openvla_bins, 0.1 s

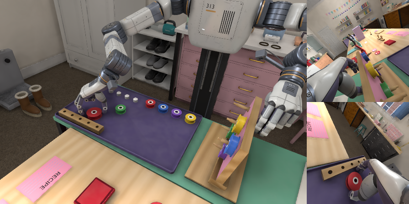R -231 33 772, -6 80 60, -99 2 -13, 65, tips 15 7 125, 24 88 126, 6 86 125, -10 40 65, -22 39 59. L 296 67 555, -31 85 42, 43 -26 86, 46, tips 15 -16 124, 24 -77 125, 7 -77 125, -10 -40 66, -21 -39 59. Base. Camera 535, 6 -79 -60

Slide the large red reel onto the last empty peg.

128 129 129 128 128 128 160 128 129 128 128 128 128 128 127 128 128 128 128 128 128 128 128 128 128 128 128 128 122 128 128 128 128 128 128 128 128 128 128 128 128 128 128 128 128 128 128
